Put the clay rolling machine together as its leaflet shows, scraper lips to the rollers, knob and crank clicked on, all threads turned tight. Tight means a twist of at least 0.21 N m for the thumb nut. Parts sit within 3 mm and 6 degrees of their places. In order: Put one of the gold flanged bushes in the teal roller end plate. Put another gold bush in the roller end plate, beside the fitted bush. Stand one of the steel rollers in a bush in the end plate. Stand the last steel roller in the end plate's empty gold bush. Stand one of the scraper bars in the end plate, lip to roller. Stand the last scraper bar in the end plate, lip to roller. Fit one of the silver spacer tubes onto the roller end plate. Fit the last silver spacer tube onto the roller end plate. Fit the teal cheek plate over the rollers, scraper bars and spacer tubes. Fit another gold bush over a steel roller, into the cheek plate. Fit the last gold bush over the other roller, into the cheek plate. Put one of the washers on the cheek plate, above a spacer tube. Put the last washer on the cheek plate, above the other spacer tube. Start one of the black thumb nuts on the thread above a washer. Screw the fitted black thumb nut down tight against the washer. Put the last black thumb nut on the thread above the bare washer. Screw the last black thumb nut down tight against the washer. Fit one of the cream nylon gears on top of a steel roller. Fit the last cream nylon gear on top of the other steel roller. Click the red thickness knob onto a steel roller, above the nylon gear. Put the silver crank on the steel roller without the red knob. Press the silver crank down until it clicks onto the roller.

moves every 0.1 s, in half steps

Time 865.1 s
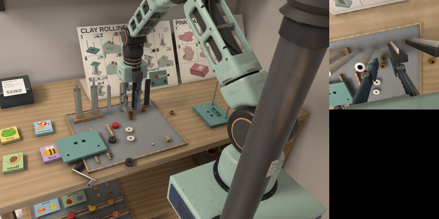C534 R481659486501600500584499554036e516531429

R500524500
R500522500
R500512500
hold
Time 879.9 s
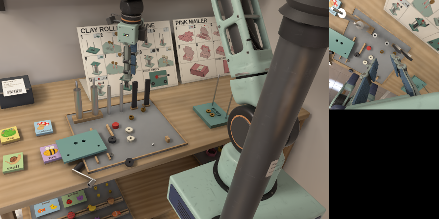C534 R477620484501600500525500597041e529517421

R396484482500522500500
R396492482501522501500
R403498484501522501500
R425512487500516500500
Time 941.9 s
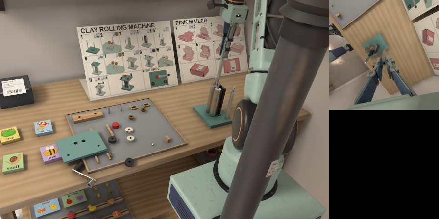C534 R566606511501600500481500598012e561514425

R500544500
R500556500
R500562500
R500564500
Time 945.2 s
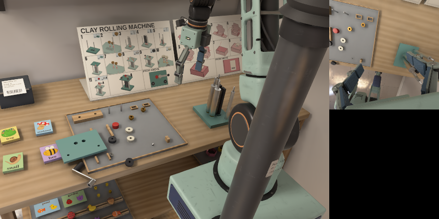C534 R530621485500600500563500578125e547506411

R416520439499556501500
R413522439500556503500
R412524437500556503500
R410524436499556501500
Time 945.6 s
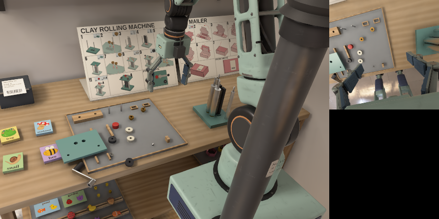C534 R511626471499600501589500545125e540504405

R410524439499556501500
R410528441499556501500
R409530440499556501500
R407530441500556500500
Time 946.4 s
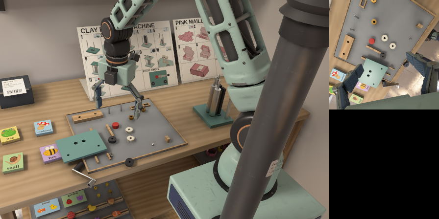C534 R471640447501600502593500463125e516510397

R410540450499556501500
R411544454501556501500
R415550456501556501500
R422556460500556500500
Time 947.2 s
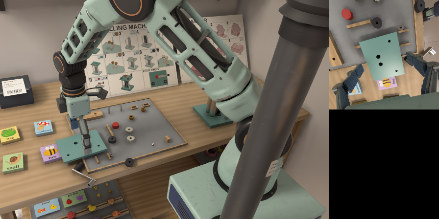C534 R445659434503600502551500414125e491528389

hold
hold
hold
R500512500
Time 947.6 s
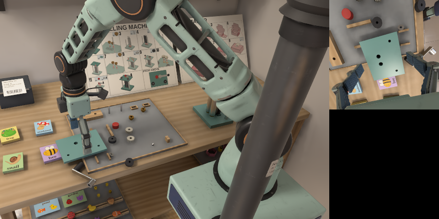C534 R445659434502600502551500414125e491528390

R500526500
R500530500
R500524500
R500512500
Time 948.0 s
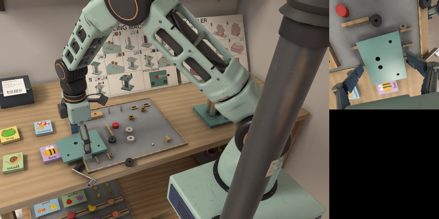C534 R445664433502600502551500414125e489531391

hold
hold
R500500500500500500460
R500500500500500500460
R500500500500500500460
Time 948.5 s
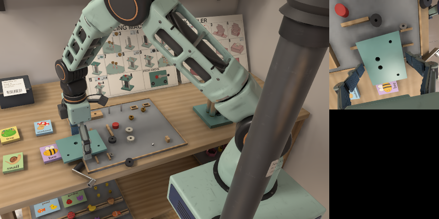C534 R445665433502600502551500414117e489531391

R500500500500500500460
R501500499500500500490
R501500499500500500490
R500500500500500500490
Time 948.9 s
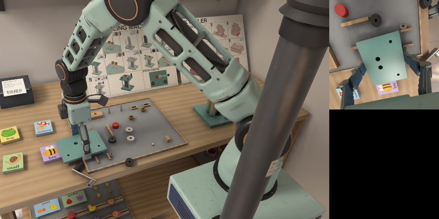C534 R445665433502600502551500414110e489531391

hold
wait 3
R506472503500496500500
R514444506500490500500
R536428518500482500500
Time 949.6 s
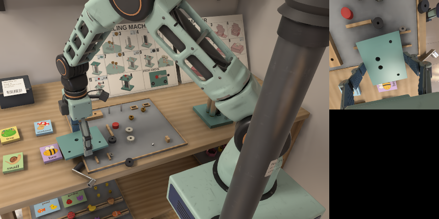C534 R446659434502600502554500416110e492527390

R560428532500474500500
R575436542499470501500
R585444547497468500500
R589452549499468499500
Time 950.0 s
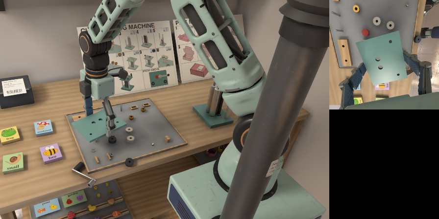C534 R459647441501600502569501428110e506516394

R587456550500468500500
R589458551500468500500
R590460553499468499500
R590464553500470497500
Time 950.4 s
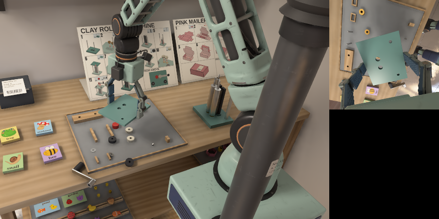C534 R479637452500600501585500447110e520509398

R590466553501470499500
R591466554500468500500
R593466556500468500500
R590470556500470500500
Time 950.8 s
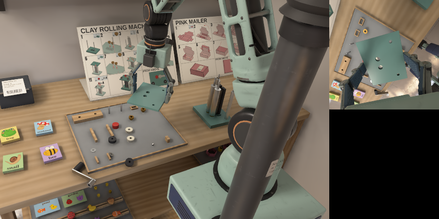C534 R502629465500600501596500471110e531505401

R589472554499470499500
R590472556500468497500
R590474556501468499500
R590474556500468500500
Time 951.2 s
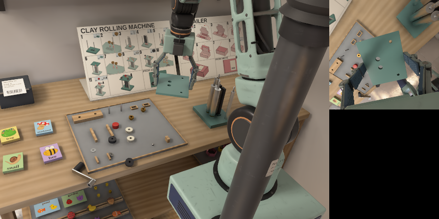C534 R521624477500600500600500495110e539505405

R591476557500468500500
R591478557501470499500
R591480557500468497500
R590484556500468497500
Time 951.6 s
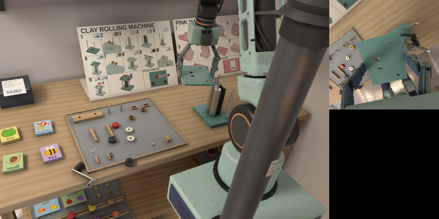C534 R539619488500600499599500516110e545507412

R590488556501470499500
R582494550500472500500
R571504544500476500500
R546520529501484499500
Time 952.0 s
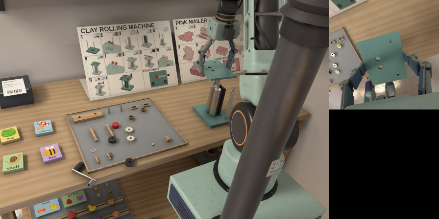C534 R559618500500600498592501540110e551511421

R522530512501490499500
R506520503
R500506500
hold
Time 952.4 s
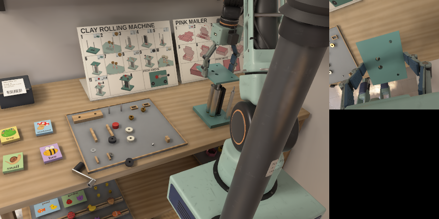C534 R562623502501600499590500544110e552513424

hold
hold
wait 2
R505498490
R509500481
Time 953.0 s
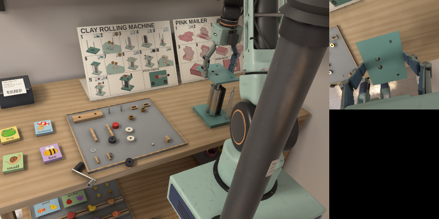C534 R562623501501600499590500544110e552513423

R512500475
R512498475
R509500483
R505500493
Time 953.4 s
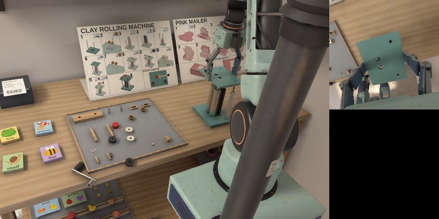C534 R565623496501600499590500544110e553511420

R501504499
R500506500
R499508499
R499510499
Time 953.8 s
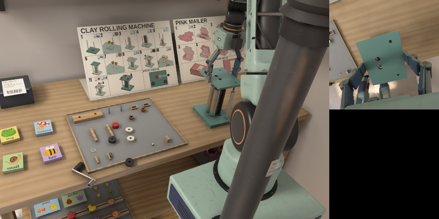C534 R565625496501600499590500544110e553511421

R500510500
R500508500
R500508500
R500508500
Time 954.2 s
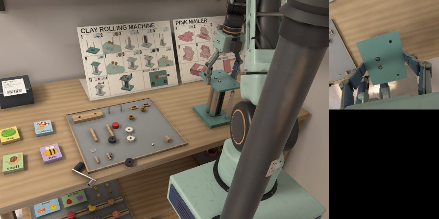C534 R565627496501600499590500544110e553512422

R500508500
R501508499
R501506499
R500504500
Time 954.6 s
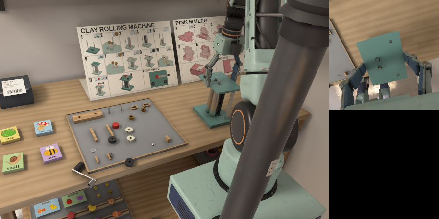C534 R565630496501600499590500544110e553512423

hold
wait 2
R500498500
R500500500
R500504500
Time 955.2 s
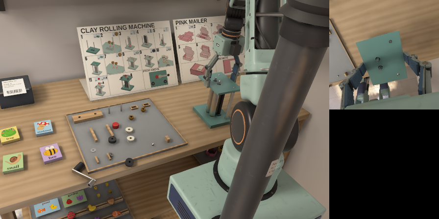C534 R565630496501600499590500544110e553513423

R500506500
R500506500
R500506500
R499506499
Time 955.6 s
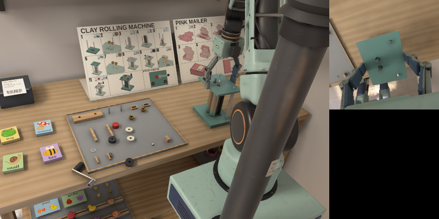C534 R565632496501600499590500544110e553513424

R499504499
hold
hold
hold
R500500500500500500514
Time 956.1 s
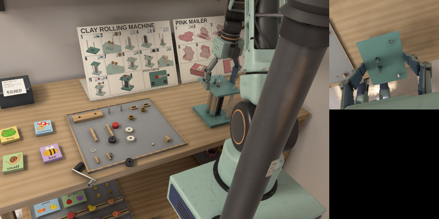C534 R565633496501600499590500544110e553513424

hold
hold
hold
hold
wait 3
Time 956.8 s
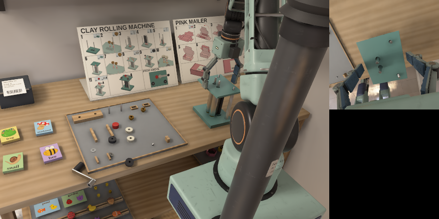C534 R565633496501600499590500544124e553513424

R500472500
R500442500
R496430498
R487440498500500500460
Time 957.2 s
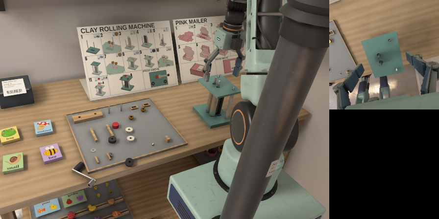C534 R564623496501600499590500544124e553510420

R458462498500500500460
R427484497500500500460
R403506495500502500460
R397520495500502500460
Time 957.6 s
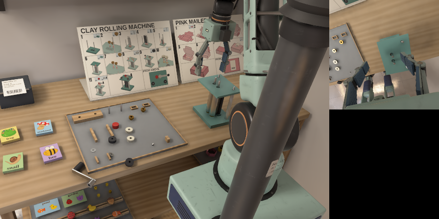C534 R550618496501600500590499543090e549509417

R394528495500502500460
R395532496500502500460
R397536495
R397542495499502501500
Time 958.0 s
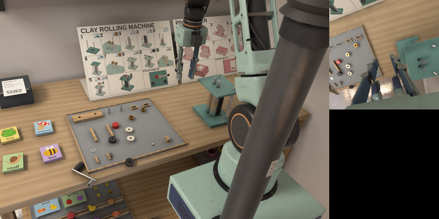C534 R528625495501600500591499542036e540512419

R400546495
R403552495501502501500
R407558497
R412562497501502501500e444540519
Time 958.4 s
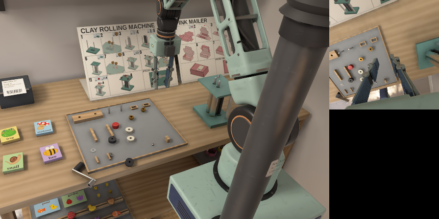C534 R506637494501600499591499540036e529519424

R424574497
R439584496501502501500
R466580499
R487564501
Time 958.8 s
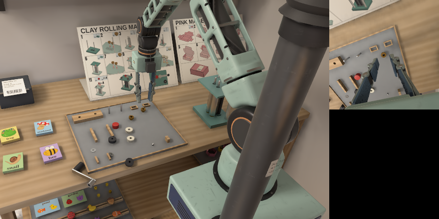C534 R493653493501600499592499539036e519529429

R500538500
hold
hold
hold
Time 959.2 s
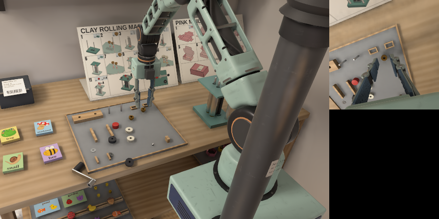C534 R493658493501600500592499539036e519531431

hold
R500508500
R500518500
R500524500
